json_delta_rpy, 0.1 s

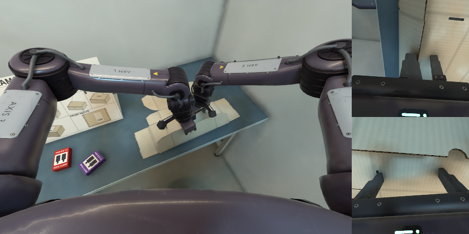R 532 -98 815, 7 5 -100, -57 82 0, 110. L 426 -48 865, 8 -16 -98, 91 42 0, 0. Base. Head 0 56. Camera 123 -1 1414, 56 0 -83, 0 -100 0

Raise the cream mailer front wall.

{"right": {"position": {"x": 0.1, "y": 0.4, "z": 0.0}}, "left": {"position": {"x": -4.1, "y": -2.6, "z": 6.5}, "rotation": {"roll": 1.8, "pitch": -1.3, "yaw": 0.2}, "grip": 0.36}}
